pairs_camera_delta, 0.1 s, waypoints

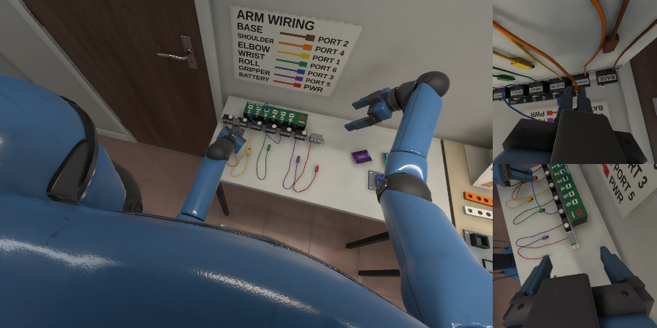R 373 -167 774, -49 16 86, 44 -81 40, 94. L -28 -134 912, 29 -46 84, -81 -58 -3, 13. Camera 817, 0 -44 -90

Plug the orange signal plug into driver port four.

R: position x=+0 y=+0 z=+1 rotation rx=-0.2 ry=+0.1 rz=+0.4 | L: position x=+80 y=-45 z=-45 rotation rx=+5.8 ry=-22.9 rz=+42.9 grip=-13
